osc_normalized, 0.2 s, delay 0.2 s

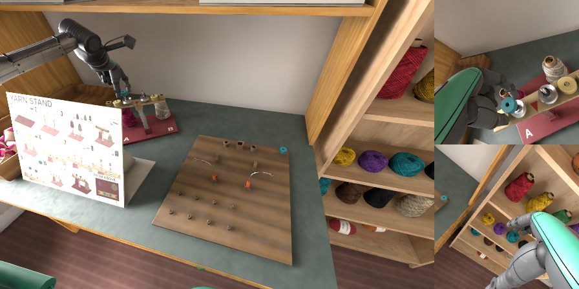R 352 -371 435, 0 1 -100, 100 0 0, 96, tips 15 -12 123, 21 106 124, 4 106 125, -13 107 122, -28 104 102. L 618 477 219, 1 -1 -100, -85 -53 0, 5, tips -2 -34 124, 32 -63 125, 7 -45 70, -10 -42 63, -22 -41 56. Base. Head 12 39. Camera 126 18 508, 70 17 -70, 21 -98 -2

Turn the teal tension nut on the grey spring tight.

[0.000, 0.000, 0.000, 0.000, 0.000, 0.000, -1.00, 0.000, 0.000, 0.000, 0.000, 0.000, 0.000, 0.000, 0.000, 0.000, 0.000, 0.000, 0.000, 0.000, 0.000, 0.000, 0.000, 0.000, 0.000, 0.000, 0.000, 0.000, 0.63, 0.044, -0.001, -0.001, -0.043, 0.003, 0.001, 0.000, 0.000, 0.000, 0.000, 0.000, 0.000, 0.000, 0.000, 0.000, 0.000, 0.000, 0.000, 0.000, 0.000]
